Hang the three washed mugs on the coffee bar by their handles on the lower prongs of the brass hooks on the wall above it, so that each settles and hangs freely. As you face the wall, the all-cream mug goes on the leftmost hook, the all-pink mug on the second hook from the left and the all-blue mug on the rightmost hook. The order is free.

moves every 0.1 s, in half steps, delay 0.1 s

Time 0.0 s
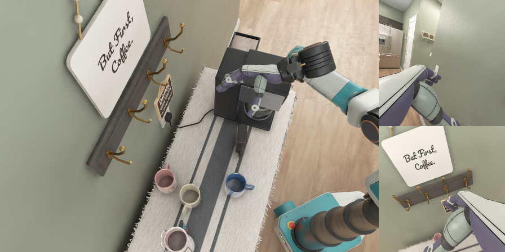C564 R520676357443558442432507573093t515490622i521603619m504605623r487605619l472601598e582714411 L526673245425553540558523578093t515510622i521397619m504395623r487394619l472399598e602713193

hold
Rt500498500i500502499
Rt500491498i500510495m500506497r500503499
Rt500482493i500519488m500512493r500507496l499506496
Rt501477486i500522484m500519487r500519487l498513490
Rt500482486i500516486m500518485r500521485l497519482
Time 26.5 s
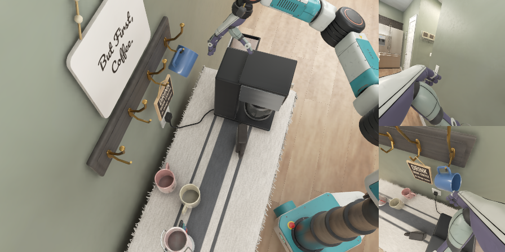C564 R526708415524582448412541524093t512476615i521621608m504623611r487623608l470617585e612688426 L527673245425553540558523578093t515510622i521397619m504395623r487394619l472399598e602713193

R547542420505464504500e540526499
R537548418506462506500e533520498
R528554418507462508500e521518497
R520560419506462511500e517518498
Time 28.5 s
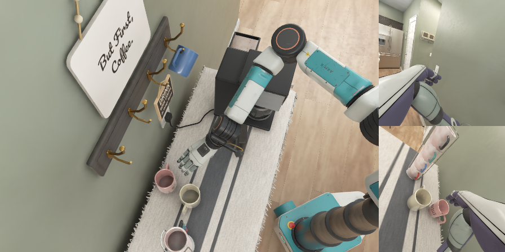C564 R491772343489597521421504439093t512476615i521621608m504623611r487623608l470617585e560685404 L526673245425553540558523578093t515510622i521397619m504395623r487394619l472399598e602713193

R420530441524494528500
R421526443524494528500
R428526451522496524500
R437524464520498521500
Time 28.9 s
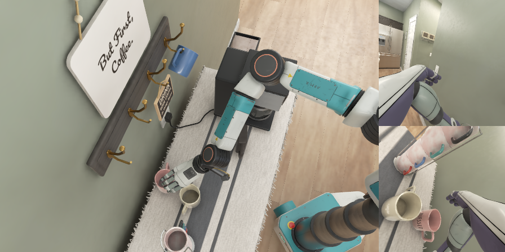C564 R474779331471588537424502435093t512476615i521621608m504623611r487623608l470617585e545690386 L526673245425553540558523578093t515510622i521397619m504395623r487394619l472399598e602713193

R451522481516498516500e469522444
R464522497509500513500e482516462
R480512502504500507500e493512483
hold
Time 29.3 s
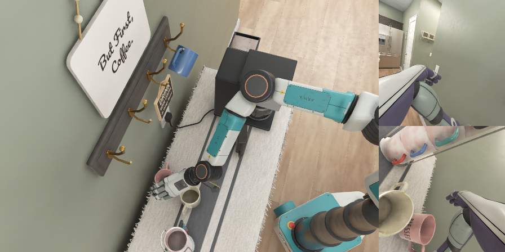C564 R465784329463582544424501435093t512476615i521621608m504623611r487623608l470617585e541694378 L526673245425553540558523578093t515510622i521397619m504395623r487394619l472399598e602713194

hold
R499498498
hold
hold
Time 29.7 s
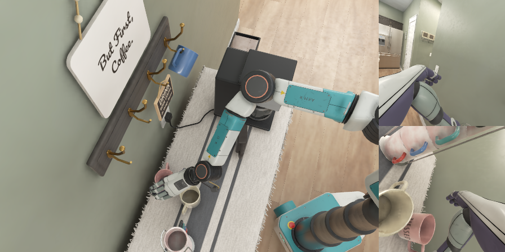C564 R465783329463582543424500435093t512476615i521621608m504623611r487623608l470617585e541694378 L526673245425553540558523578093t515510622i521397619m504395623r487394619l472399598e602713193

hold
R498498501
R499498503
hold
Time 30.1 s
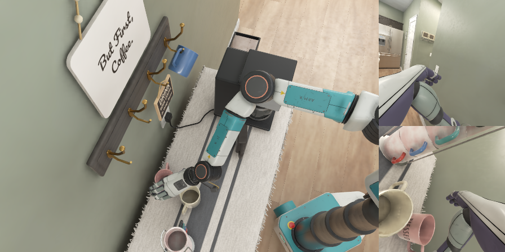C564 R465783329463582543424500435093t512476615i521621608m504623611r487623608l470617585e541694378 L526673245425553540558523578093t515510622i521397619m504395623r487394619l472399598e602713193

hold
hold
R495518507t503499500i500495503m500496503r500497503l501497503
R490538515t503502501i500498501m500499500r500496503l501496504
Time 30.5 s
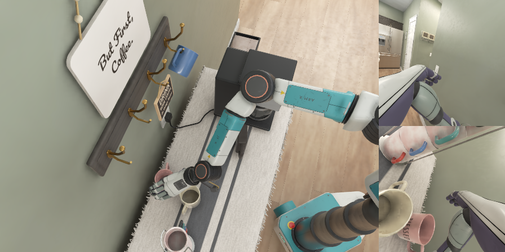C564 R464785330463582544424500435093t512475615i521620608m504622612r488623608l471617586e541695378 L526673245425553540558523578093t515510622i521397619m504395623r487394619l472399598e602713193

R485552519t503512505i500495503m500497501r500496503
R481554519t501502501i500498502m500498502
R484552520501498502500t501504503i500497502m500498502
R487546518t501514506i500492503m500495502
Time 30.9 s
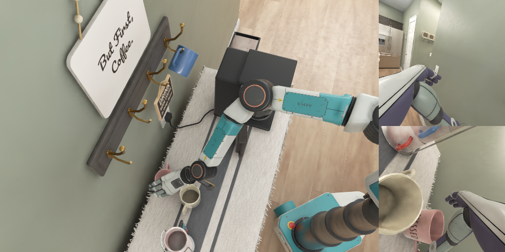C564 R461797334462582544425500434093t515480617i521616611m504619614r488619611l471613589e541703374 L526673245425553540558523578093t515510622i521397619m504395623r487394619l472399598e602713193

R487538518t500494497i500501500m500499501e499524482
R486532517t500496498i500501500e499520482
R489524513t500503501i500497502m500498501e501518486
R492518511t500495497i500501499m500501500
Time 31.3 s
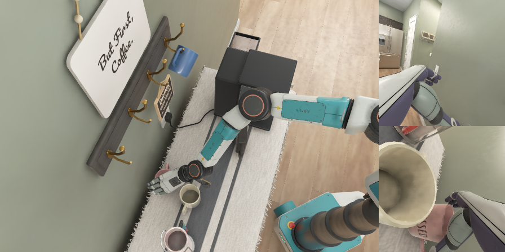C564 R458804338462582544425500434093t515481618i521615612m504618615r488619611l471613589e541708370 L526673245425553540558523578093t515510622i521397619m504395623r487394619l472399598e602713193

R496508505t500496497i500502499
hold
hold
R499500503
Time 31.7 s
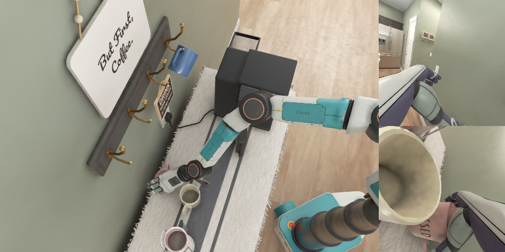C564 R457805338462582543425500434093t515477616i521616611m504618615r488619611l471613589e541709369 L527673245425553540558523578093t515510622i521397619m504395623r487394619l472399598e602713193

hold
Rt500502501i500497502m500498502r500498501l500499501
Rt500505503i500494504m500494504r500495503l500496504
Rt500505502i500494504
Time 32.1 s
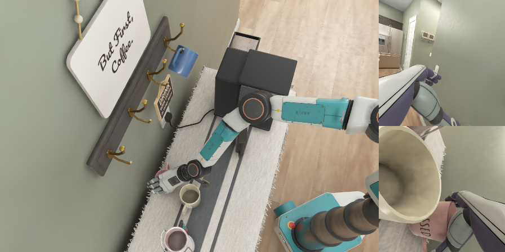C564 R457806339462582544425500434093t515479616i521614613m504617617r488617612l471612590e541709369 L526673245425553540558523578093t515510622i521397619m504395623r487394619l472399598e602713194

Ri500494504m500494504r500496503l500496504
Ri500494503m500494503r500497502l500495503
Ri500494503m500494503r500497502l500496503
Rt500502501i500494503m500494503r500496503l500496503
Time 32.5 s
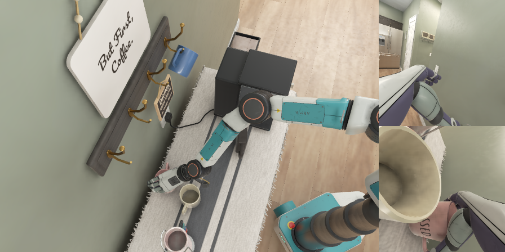C564 R457806339462582544425500434093t515483618i521607617m504609621r488612615l471606595e541709369 L526673245425553540558523578093t515510622i521397619m504395623r487394619l472399598e602713194

Rt500503502m500495502r500496502l500495503
Rt500504502i500496501m500495501r500495503l500495503
Rt500504502i500501499m500495500r500494502l500496503
Rt500504502i500502499m500495500
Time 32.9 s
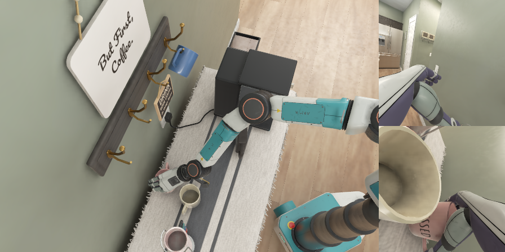C564 R457806339462582544425500434093t515487620i521602619m504602623r488607619l471601599e541709369 L526673245425553540558523578093t515510622i521397619m504395623r487394619l472399598e602713194

Rt500504502i500504499m500495500r500496501
Rt500504501m500495500r500495500l500499501
Rt500504501m500495500r500495500l500497502
Rt500504500m500495500r500495500
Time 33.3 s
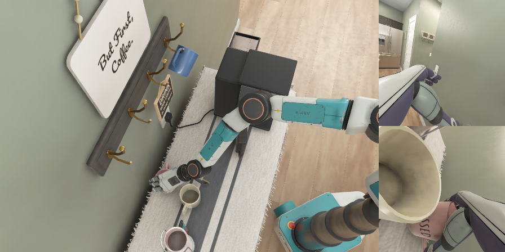C564 R457806339462582544425500434093t515491622i521606618m504596623r488600619l471599600e541709369 L526673245425553540558523578093t515510622i521397619m504395623r487394619l472399598e602713194

Rt500505500m500495500r500495500l501496502
Rt500505500m500495500r500495500l501496502
Rt500505500m500495500r500495500
Rt500505500m500495500r500495500l500496502
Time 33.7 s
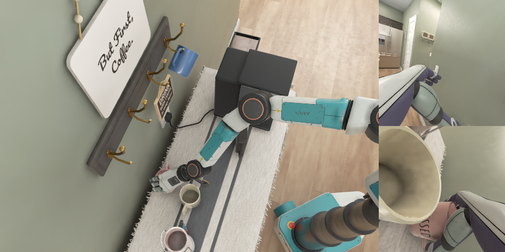C564 R457806339462582544425500434087t515497622i521606618m504591623r488594619l472594602e541709369 L526673245425553540558523578093t515510622i521397619m504395623r487394619l472399598e602713194

Rt500505500m500499500r500495500l500496502
R502498499t500505500r500495500l500496502
R500500496t500505500m500501500r500495500l500496501
Rt500507501i500494502m500498500r500502500l500502499
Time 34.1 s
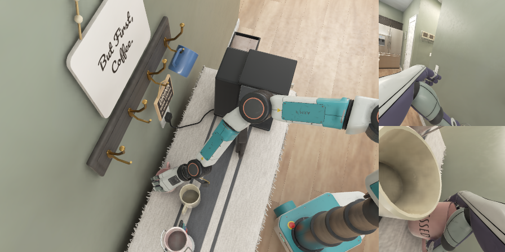C564 R457806339462581544425500434082t515501622i521606618m504591623r488588619l472589604e541709369 L526673245425553540558523578093t515510622i521397619m504395623r487394619l472399598e602713193

R501498497t501524499i500486504m500492500
Rt503540494i499478505m500487499
Rt504545490i499479503m500484498r499500500
Rt505545489m500483498r500494500
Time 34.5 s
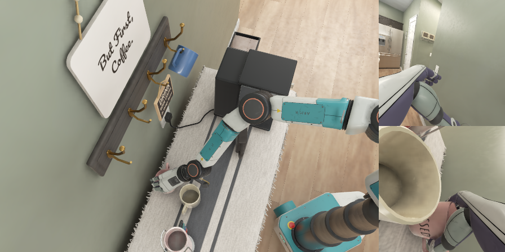C564 R457805338462582544425500434073t514505622i521598621m504590623r488591619l472592603e541709369 L526673244425553540558523578093t515510622i521397619m504395623r487394619l472399598e602713193

Ri499482503l500499501
Rm501483498r500496500
R502494504m501482498r500504500
R502486504
